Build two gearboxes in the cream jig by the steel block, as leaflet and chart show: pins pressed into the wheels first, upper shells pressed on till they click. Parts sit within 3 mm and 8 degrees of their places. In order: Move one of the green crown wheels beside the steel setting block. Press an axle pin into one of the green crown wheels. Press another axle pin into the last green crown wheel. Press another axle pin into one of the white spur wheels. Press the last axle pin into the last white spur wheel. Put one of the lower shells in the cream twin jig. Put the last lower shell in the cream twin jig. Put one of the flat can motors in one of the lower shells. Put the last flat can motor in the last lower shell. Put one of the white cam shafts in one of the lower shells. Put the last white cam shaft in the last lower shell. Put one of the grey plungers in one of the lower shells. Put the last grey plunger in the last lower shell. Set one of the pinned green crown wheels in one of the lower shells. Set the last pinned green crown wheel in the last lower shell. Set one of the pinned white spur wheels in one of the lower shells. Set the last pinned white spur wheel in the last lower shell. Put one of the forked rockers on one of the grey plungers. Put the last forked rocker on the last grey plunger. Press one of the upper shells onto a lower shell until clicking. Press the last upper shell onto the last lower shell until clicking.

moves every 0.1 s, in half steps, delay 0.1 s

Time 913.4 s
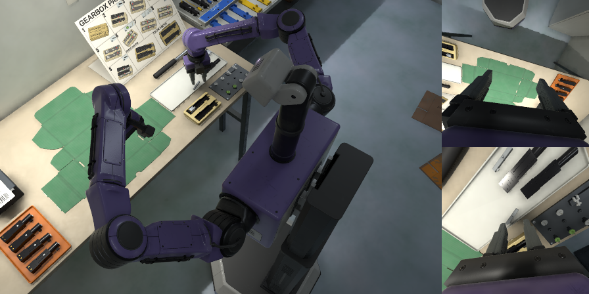C560 R478804509500600499597500526035e558729500 L435740391500600500443500418094e449691308

R540504678500592500500e486514500
R537506669502590500500e472516497
R535506655502586500500e456520495
R528508628502570500500e453526493
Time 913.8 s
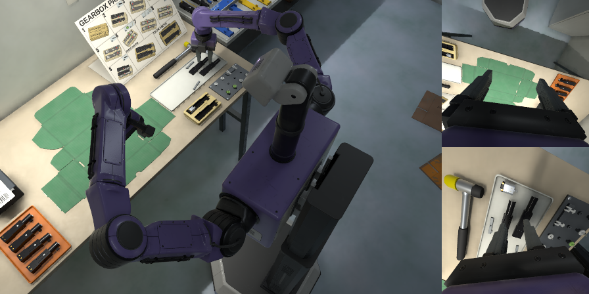C560 R483804536500600499598500478035e558731500 L435740391500600500443500418094e449691308

R521510597502552500500
R513508560502532500500
hold
hold
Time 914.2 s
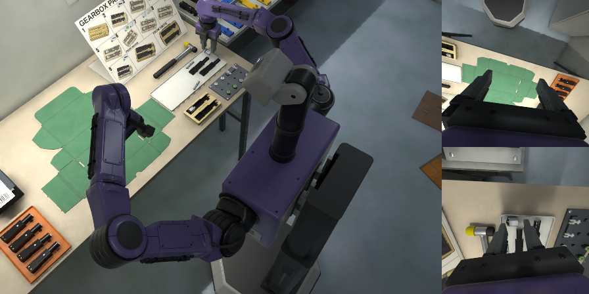C560 R487806551500600499588500452035e551734499 L435740391500600500443500418094e449691308

hold
hold
R498502500
hold
hold
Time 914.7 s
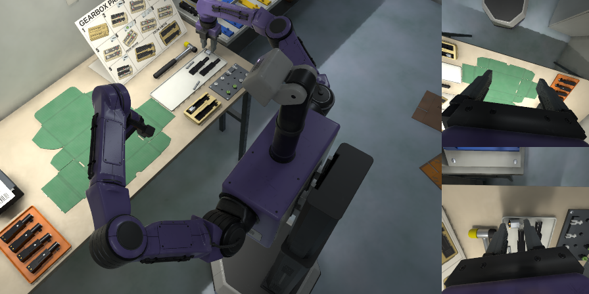C560 R487806552500600500587500450035e550735499 L435740391500600500443500418094e449691308

R496510500500516498500
R492520499500528498500
R492522499500528500500
R494518499
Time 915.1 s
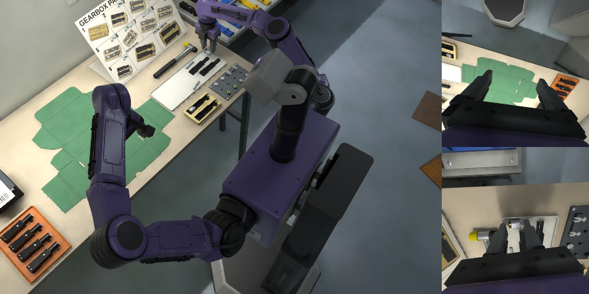C560 R486808552500600500582500443035e549735498 L435740391500600500443500418094e449691308

R498512500
R500510500
hold
hold
